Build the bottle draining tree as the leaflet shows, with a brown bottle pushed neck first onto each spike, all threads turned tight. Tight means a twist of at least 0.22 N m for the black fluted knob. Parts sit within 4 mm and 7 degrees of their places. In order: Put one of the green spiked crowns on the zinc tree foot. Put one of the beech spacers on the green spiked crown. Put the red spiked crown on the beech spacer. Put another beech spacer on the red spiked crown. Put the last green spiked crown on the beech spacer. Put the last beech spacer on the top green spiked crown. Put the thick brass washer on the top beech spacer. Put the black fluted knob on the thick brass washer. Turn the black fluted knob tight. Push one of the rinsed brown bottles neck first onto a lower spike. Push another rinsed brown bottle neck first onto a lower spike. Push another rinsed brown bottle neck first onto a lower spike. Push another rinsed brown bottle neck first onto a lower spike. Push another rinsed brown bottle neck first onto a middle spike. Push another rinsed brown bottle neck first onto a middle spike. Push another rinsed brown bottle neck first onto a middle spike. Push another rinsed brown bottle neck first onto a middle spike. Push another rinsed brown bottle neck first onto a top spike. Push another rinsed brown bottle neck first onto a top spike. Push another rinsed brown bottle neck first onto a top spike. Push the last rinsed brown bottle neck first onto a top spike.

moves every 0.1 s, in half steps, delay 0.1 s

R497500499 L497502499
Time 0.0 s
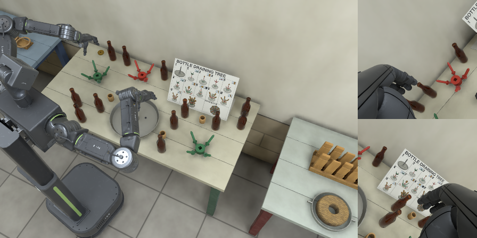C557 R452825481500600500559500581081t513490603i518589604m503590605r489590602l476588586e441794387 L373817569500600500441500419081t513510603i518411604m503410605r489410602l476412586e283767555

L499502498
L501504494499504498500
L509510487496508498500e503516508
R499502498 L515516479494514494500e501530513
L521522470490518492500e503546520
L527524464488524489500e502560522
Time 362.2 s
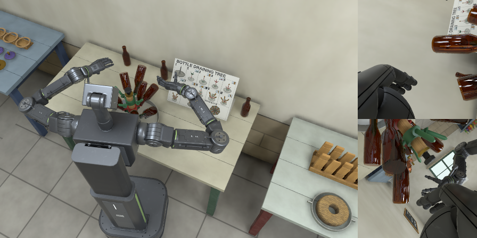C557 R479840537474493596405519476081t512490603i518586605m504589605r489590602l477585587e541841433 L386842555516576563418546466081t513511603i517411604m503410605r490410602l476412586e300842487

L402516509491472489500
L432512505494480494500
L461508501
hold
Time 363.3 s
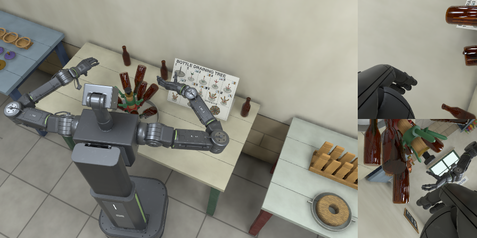C557 R479840537474494596405519476081t512490603i518586605m504589605r489590602l477585587e541841433 L369844556511579561429549450081t513511603i517411604m503410605r490410602l476412586e290832471

hold
hold
hold
B502493500
B504478499
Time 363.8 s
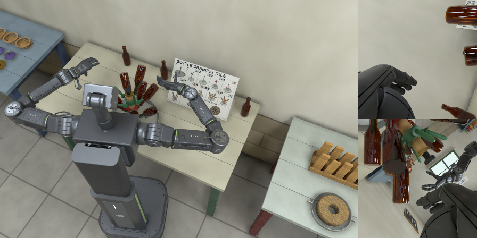C557 R479840537474494596405519476081t512490603i518586605m504589605r489590602l477585587e541841433 L369844557511579561428549450081t513511603i517411604m503410605r490410602l476412586e290832472

B507464499
B509458498
B508461498
B505473499
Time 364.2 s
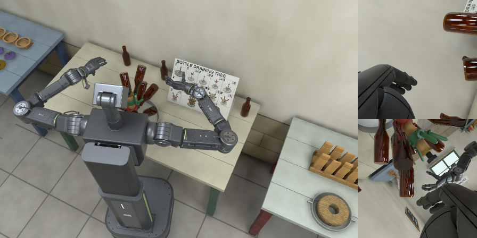C557 R493840538474493596405519476081t512490603i518586605m504589605r489590602l477585587e555841434 L383844558511579561428549450081t513511603i517411604m503410605r490410602l476412586e304832473

hold
hold
hold
hold
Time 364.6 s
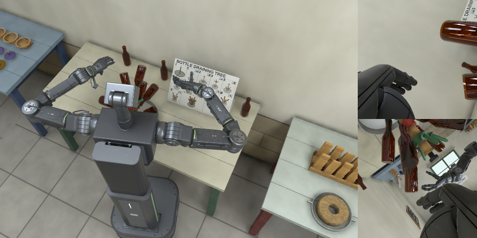C557 R499840538474493596405519476081t512490603i518586605m504589605r489590602l477585587e562841434 L390844558511579561428549450081t513511603i517411604m503410605r490410602l476412586e311832473

hold
hold
hold
hold
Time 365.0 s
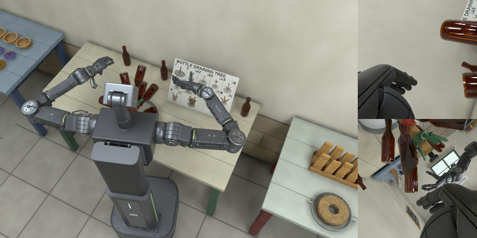C557 R500840538475494596405519476081t512490603i518586605m504589605r489590602l477585587e561841434 L390844558511579561428549450081t513511603i517411604m503410605r490410602l476412586e311832474

hold
hold
hold
hold
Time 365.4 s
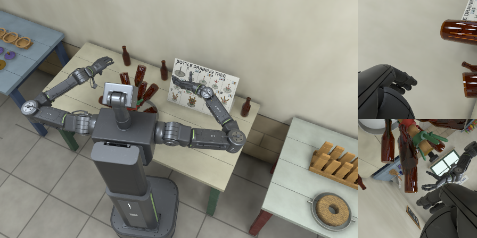C557 R499840538475494596405519476081t512490603i518586605m504589605r489590602l477585587e561841434 L390844558511579561428549450081t513511603i517411604m503410605r490410602l476412586e311832474

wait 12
R514514492496504512500
R530526484489508528500
R552546474480514548500
R571560467474518564500
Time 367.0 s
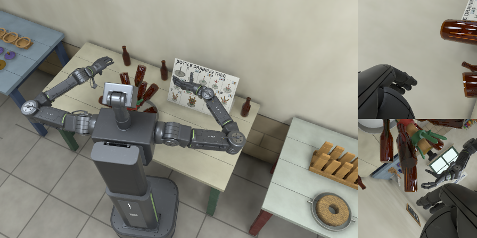C557 R501842538476494597403513477081t512490603i518586605m504589605r489590602l477585587e561843432 L390844558511579561428549450081t513511603i517411604m503410605r490410602l476412586e311832474

R588570464470522576500
R598572464468522584500
R602570467468522588500
R602566471469520590500
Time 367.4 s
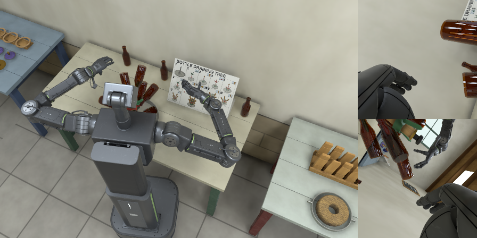C557 R514852532487503599405472488081t512490603i518586605m504589605r489590602l477585587e554856419 L390844558511579561428549450081t513511603i517411604m503410605r490410602l476412586e311832474

R599562473472518591500
R596560476475516591500
R592558478476516593500
R591554479478514594500
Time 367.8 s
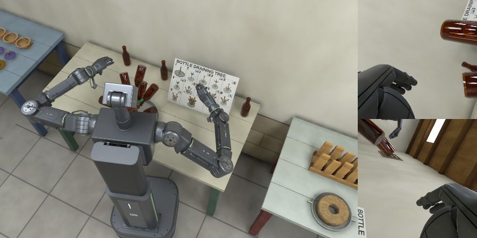C557 R531862528492515599431428506081t512490603i518586605m504589605r489590602l477585587e545867411 L390844558511579561428549450081t513511603i517411604m503410605r490410602l476412586e311832474

R591554479480514595500
R591556479482514596500
R592560480485514597500
R592562480489514596500
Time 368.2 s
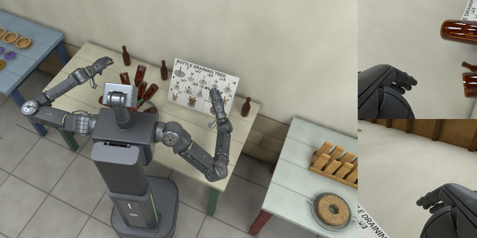C557 R546871524490523597478405520081t512490603i518586605m504589605r489590602l477585587e540872408 L390844558511579561428549450081t513511603i517411604m503410605r490410602l476412586e311832474

R591566483492516597500
R593570482494518596500
R594576481496520595500
R597582482498522595500
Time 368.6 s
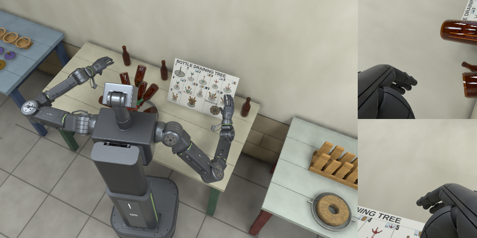C557 R561881521485521597532409525081t512490603i518586605m504589605r489590602l477585587e535876408 L390844558511579561428549450081t513511603i517411604m503410605r490410602l476412586e311832474

R597588482500526594500
R600594482503528595500
R598598483505532594500
R595598485507536590500
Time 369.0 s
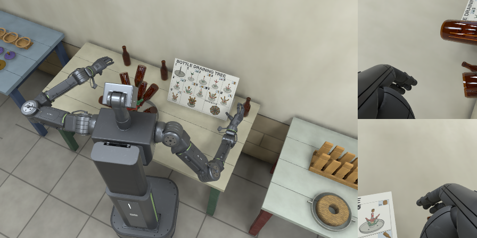C557 R577895518488514598577438518081t512490603i518586605m504589605r489590602l477585587e532880411 L390844558511579561428549450081t513511603i517411604m503410605r490410602l476412586e311832474

R584594487507536583500
R574584489506534574500
R554566492506528558500
R537548496505520542500
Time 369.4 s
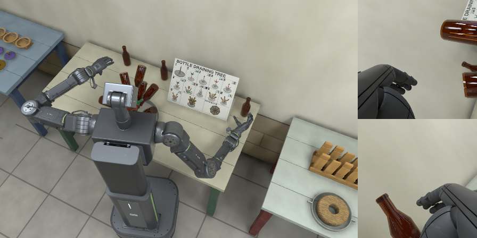C557 R592910515502508600598481500081t512490603i518586605m504589605r489590602l477585587e528885418 L390844558511579561428549450081t513511603i517411604m503410605r490410602l476412586e311832474

R521528499503512524500
hold
hold
R501502502498502501500
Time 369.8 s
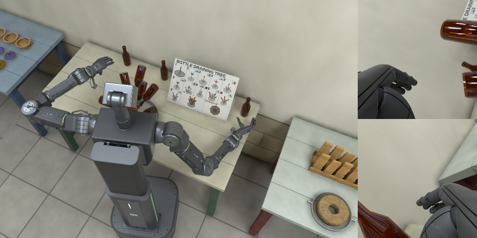C557 R597915515509506599600499491081t512490603i518586605m504589605r489590602l477585587e525888422 L390844558511579561428549450081t513511603i517411604m503410605r490410602l476412586e311832474

R500502500
hold
hold
R503504527t500506501i500501500m500497500r500499500l500498501
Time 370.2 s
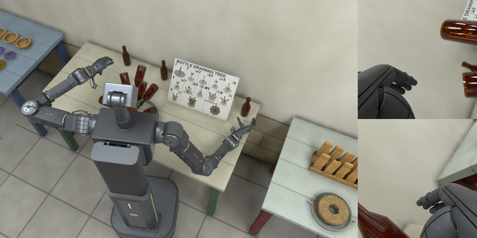C557 R598916515510507599599499490081t512490603i518586605m504589605r489590602l477585587e525888422 L390844558511579561428549450081t513511603i517411604m503410605r490410602l476412586e311832474

R505504553t500509501i500497500m500494500r500493500l500495503
R507506578m500494500r500490500
R508506587t500505501i500497500m500494501r500496500
R508506580t500502500i500496499m500495500r500496500
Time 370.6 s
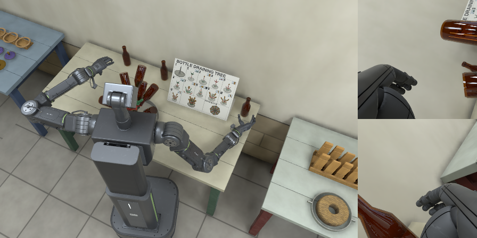C557 R598916522510507599599499490074t512497604i518583606m504584605r489584603l477581589e526888429 L390844558511579561428549450081t513511603i517411604m503410605r490410602l476412586e311832474

R506506567t500508501i500497501m500497501
R505504546t500501500i500499500m500498500r500499500
R504502528t500505500i500496500m500498500r500499500
Rt500497500i500499500m500499500
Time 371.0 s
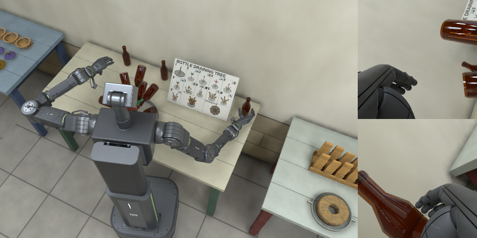C557 R599917534510507599599499490065t512503605i518580606m504580605r489580603l477580590e528887441 L390844558511579561428549450081t513511603i517411604m503410605r490410602l476412586e311832474

hold
hold
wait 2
R500502500m500497500r500498500l500499500
R501502502t500506500i500494500m500492500r500493500l500494502
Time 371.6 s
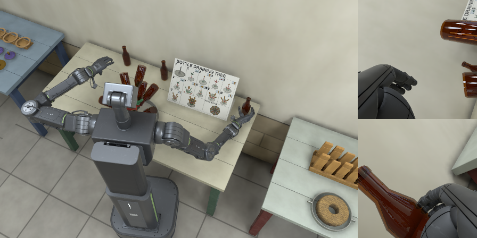C557 R600917535510507599599499490067t512500605i517579606m504579605r490580603l477580590e528886443 L390844558511579561428549450081t513511603i517411604m503410605r490410602l476412586e311832474

Rt500510500i500490500m500488500r500489500l500491502
Rm500488500r500489500l500487502
R500502500t500508500i500491500m500488500r500489500l500486500
Rt500508500i500490500m500501500r500489500l500490500
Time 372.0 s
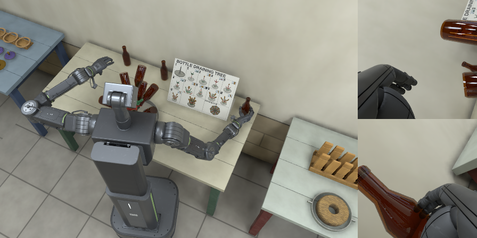C557 R600917536510507599599499490048t512508605i517570606m504568606r490569603l477569592e528886444 L390844558511579561428549450081t513511603i517411604m503410605r490410602l476412586e311832474

Rt500498500i500495500m500499500r500500499l500498500
Rt501513499i500498499m500497499r500498499l500502500
Rt502528495i500492498m500492498r500497499l500501500
Rt503538490i500487497m500490497l500499500
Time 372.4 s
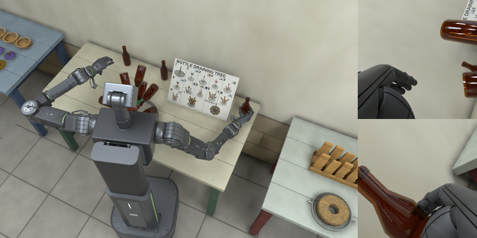C557 R600917536510507599599499490045t513508605i518565606m504566606r489567602l477565592e528886444 L390844558511579561428549450081t513511603i517411604m503410605r490410602l476412586e311832474

Rt502534491i500485497m500490497
Rt501536489i499480495m500484496r501495499l500498500
Rr501494499
Rl501497500
R502504499
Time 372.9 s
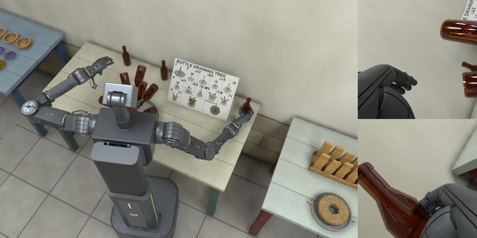C557 R600917536510507599599499490042t514511605i517565605m503565605r490567602l477565592e528886444 L390844558511579561428549450081t513511603i517411604m503410605r490410602l476412586e311832474

hold
hold
R499504498
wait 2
R499482498t499536489i500481496l500498500
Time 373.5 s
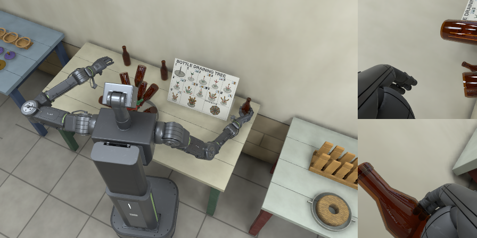C557 R600917536510507599599499490042t514511605i517565605m503565606r490566602l477564592e529886444 L390844558511579561428549450081t513511603i517411604m503410605r490410602l476412586e311832474

R499458498500500500500
R490424495500498488500
R479400489497494473500
R460388478493490450500
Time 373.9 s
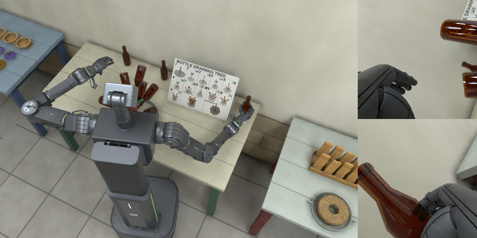C557 R599910536510508599599496491042t513510605i517565605m503565605r490566602l477564592e526888442 L390844558511579561428549450081t513511603i517411604m503410605r490410602l476412586e311832474

R441384471491486430500
R420386467492482415500
R404388471494482407500
R388392476496482403500
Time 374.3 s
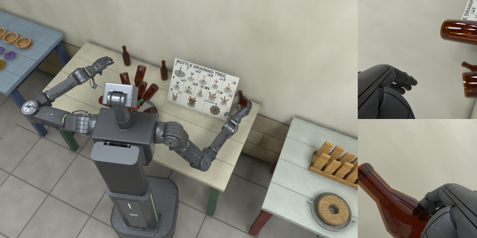C557 R589891531506511599591459499042t512510605i517564605m503565605r490566602l477564592e523890431 L390844558511579561428549450081t513511603i517411604m503410605r490410602l476412586e311832474

R377396480498484402500
R369402483502484405500
R364408486505486407500
R359414487510486411500
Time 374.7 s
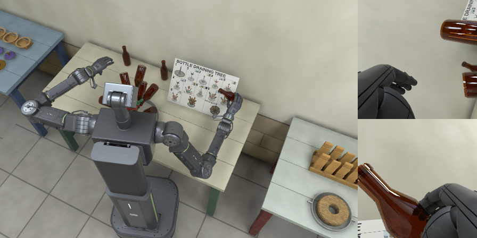C557 R570874528504511599556418507042t512510605i517564605m503564605r490566602l477564592e523889419 L390844558511579561428549450081t513511603i517411604m503410605r490410602l476412586e311832474

R357422486514486413500
R354428485518488416500
R353434484522488418500
R349440481526488420500
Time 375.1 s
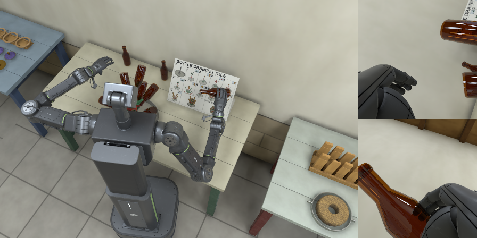C557 R546860526502503600510401503042t512510605i517564605m503564605r490566602l477564592e523887412 L390844558511579561428549450081t513511603i517411604m503410605r490410602l476412586e311832474

R348444480528488424500
R347450478533486428500
R348454475536486430500
R347460471540484432500
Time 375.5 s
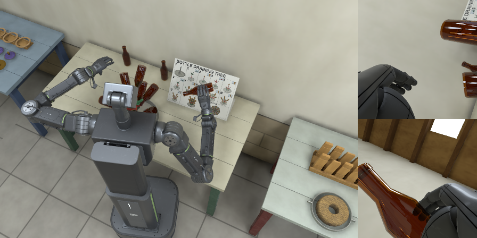C557 R522850523495488599468406487042t512510605i517564605m503564605r490566602l477564592e524886410 L390844558511579561428549450081t513511603i517411604m503410605r490410602l476412586e311832474

R348464468544484435500
R347466463549482439500
R348470461554482443500
R350472457560480446500
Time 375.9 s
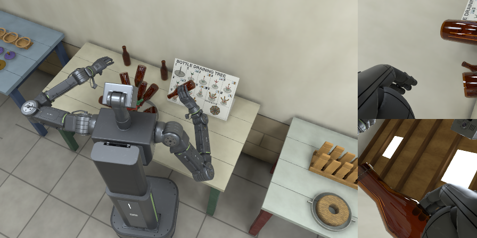C557 R496843518480468593439430463042t512510605i517564605m503564605r490566602l477564592e525886413 L390844558511579561428549450081t513511603i517411604m503410605r490410602l476412586e311832474

R353474453564478448500
R362476452567474453500
R374482456567474460500
R395494469556476469500
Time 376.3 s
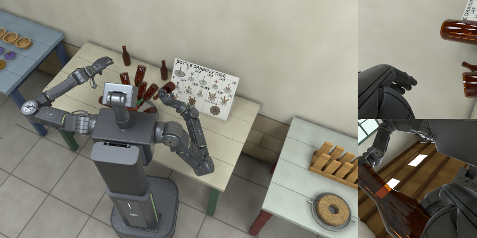C557 R472837510459446574430467437042t512510605i517564605m503564605r490566602l477564592e526887423 L390844558511579561428549450081t513511603i517411604m503410605r490410602l476412586e311832474

R417508481543480478500
R439520493526486486500
R458526500515492490500
R476522503
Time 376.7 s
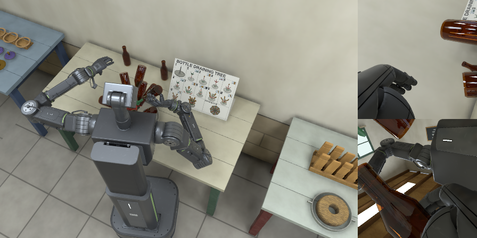C557 R458838507446436555434492425042t512510605i517564605m503564605r490566602l477564592e524889434 L390844558511579561428549450081t513511603i517411604m503410605r490410602l476412586e311832474

hold
hold
Rt499537489i500483496m501486496r500496500l501498500
hold
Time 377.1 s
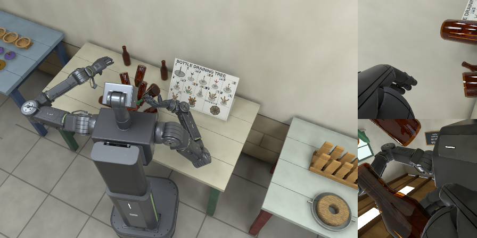C557 R456840507444436553435494424042t512510605i517564605m503564605r490566602l477564592e523890436 L390844558511579561428549450081t513511603i517411604m503410605r490410602l476412586e311832474

hold
R499504498498498501500
R496508500
R493510500498498504500
